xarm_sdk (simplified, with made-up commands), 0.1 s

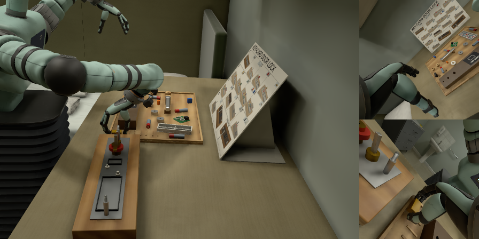R 412 -263 846, 0 0 -100, -100 2 0, 36, tips 13 15 105, 20 64 105, 5 64 105. L 384 131 1084, 0 0 -100, -100 0 0, 81, tips 13 10 103, 18 -89 104, 3 -90 105. Base. Camera 474 -1218 1327, 13 90 -41, 99 -12 5
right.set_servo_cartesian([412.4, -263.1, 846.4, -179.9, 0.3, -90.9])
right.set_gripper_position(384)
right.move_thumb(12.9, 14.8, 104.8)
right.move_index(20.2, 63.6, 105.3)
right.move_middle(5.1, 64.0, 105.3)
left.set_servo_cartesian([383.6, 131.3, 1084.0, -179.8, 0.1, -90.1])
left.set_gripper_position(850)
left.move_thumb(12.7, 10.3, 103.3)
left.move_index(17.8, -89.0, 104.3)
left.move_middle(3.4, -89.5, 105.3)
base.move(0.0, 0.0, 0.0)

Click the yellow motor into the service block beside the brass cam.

right.set_gripper_position(295)
right.move_thumb(12.9, 19.7, 104.7)
right.move_index(20.2, 58.8, 105.3)
right.move_middle(5.1, 59.2, 105.3)
base.move(-0.1, -0.2, 0.0)
